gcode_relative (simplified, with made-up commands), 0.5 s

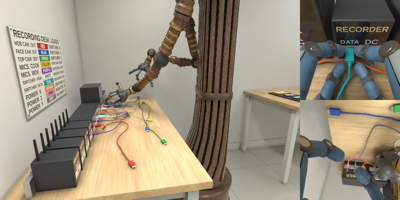R 470 -355 189, 43 0 -90, 45 87 22, 33, tips 0 -26 163, 146 0 157, 0 26 163, -145 0 158. L 724 -126 47, 90 21 -38, 42 -64 65, 31, tips 0 25 179, 26 0 179, 0 -26 179, -26 -1 178. Base. Camera 256 1334 436, 7 -97 -25, -100 -6 -3

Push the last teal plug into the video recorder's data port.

T1 G91 G1 X-0.3 Y0.0 Z0.1 A0.0 B0.0 C0.0 S33.4
T2 G91 G1 X-14.9 Y-2.8 Z9.5 A0.0 B0.0 C0.0 S30.2
T2 M100 (ring) 3.7 -0.1 -0.8
